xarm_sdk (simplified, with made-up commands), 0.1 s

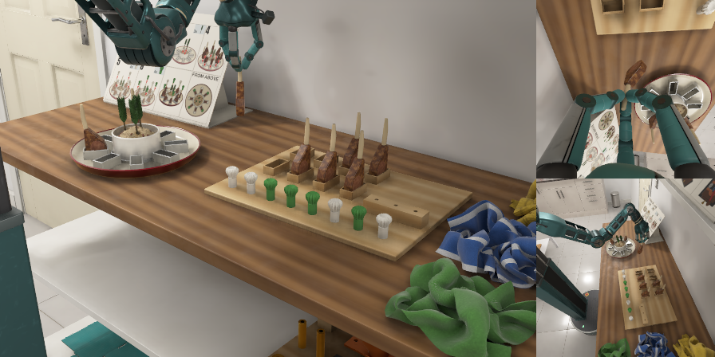R 611 157 1077, 10 6 -99, -87 50 -5, 3, tips 0 -11 151, 8 5 152, -9 5 152. Base. Camera -402 -833 1415, 68 61 -40, 66 -75 -1
arm.set_servo_cartesian([611.5, 156.7, 1077.3, -176.9, 5.8, -119.6])
arm.set_gripper_position(18)
arm.move_thumb(0.0, -10.6, 151.4)
arm.move_index(7.9, 4.6, 151.5)
arm.move_middle(-8.5, 4.9, 151.5)
base.move(0.0, 0.0, 0.0)

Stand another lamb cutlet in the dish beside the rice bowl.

arm.set_servo_cartesian([585.4, 216.8, 1080.3, -176.9, 6.1, -106.6])
arm.set_gripper_position(77)
arm.move_thumb(0.0, 8.8, 139.7)
arm.move_index(-16.5, -9.3, 132.6)
arm.move_middle(16.2, -9.3, 132.6)
base.move(0.1, 0.0, 0.0)
